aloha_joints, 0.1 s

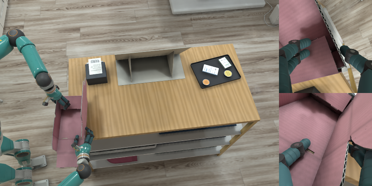R joints 53 47 -35 80 122 -58 -18, 539 -79 852, 7 93 -36, 87 12 47, 58, tips 0 -37 145, 12 38 147, -12 38 146. L joints 93 60 -72 114 84 -78 32, 456 114 883, 9 -12 -99, -73 67 -14, 54, tips 0 35 146, 12 -34 147, -12 -38 146. Torso joints 438. Base. Camera 697 -610 2203, 14 45 -88, 96 -27 1
[1.622, 1.048, -1.260, 1.994, 1.473, -1.357, 0.564, 0.43, 0.000, 0.035, 0.146, 0.012, -0.034, 0.147, -0.012, -0.038, 0.146, 0.928, 0.820, -0.604, 1.402, 2.124, -1.012, -0.306, 0.46, 0.000, -0.037, 0.145, 0.012, 0.038, 0.147, -0.012, 0.038, 0.146, 0.438, 0.000, 0.000, 0.000]

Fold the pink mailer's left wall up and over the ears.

[1.624, 1.047, -1.257, 1.979, 1.477, -1.359, 0.552, 0.42, 0.000, 0.036, 0.146, 0.012, -0.034, 0.146, -0.012, -0.032, 0.146, 0.920, 0.811, -0.614, 1.395, 2.101, -1.002, -0.331, 0.56, 0.000, -0.053, 0.146, 0.012, 0.032, 0.146, -0.012, 0.038, 0.146, 0.437, 0.000, 0.000, 0.000]
